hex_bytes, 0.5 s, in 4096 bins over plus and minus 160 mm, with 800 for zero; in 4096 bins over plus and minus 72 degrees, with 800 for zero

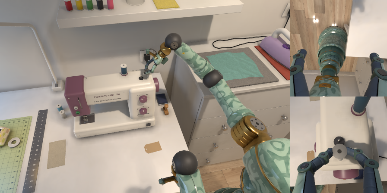R 9 590 700, -61 79 -10, -17 0 99, 13, tips 0 -11 96, 0 13 97. L 109 701 247, 0 100 0, -19 0 98, 83, tips 0 50 96, 0 -49 97. Camera 922, 0 73 68, 100 0 0

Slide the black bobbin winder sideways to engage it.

83180083F800800800FFF800800800800800800800800800800800800000800800800800800800
